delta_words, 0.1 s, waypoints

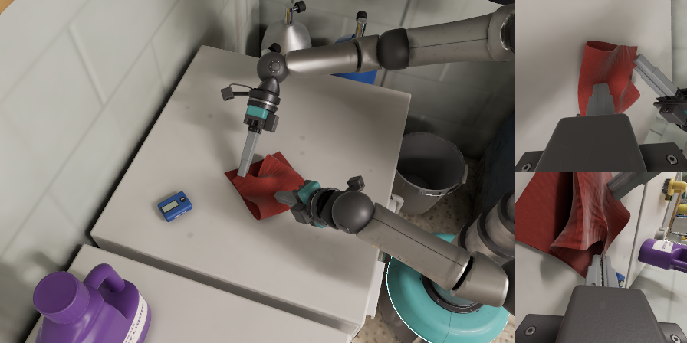R -36 807 521, -28 56 -78, -21 -83 -52, 2. L 45 810 458, -47 71 53, -47 -71 53, 0. Camera 1684, -1 84 54, 100 1 0

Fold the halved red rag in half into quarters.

R left 2 down 1 away 2 tipaway 0 close 2 L down 2 near 2 tipaway 0
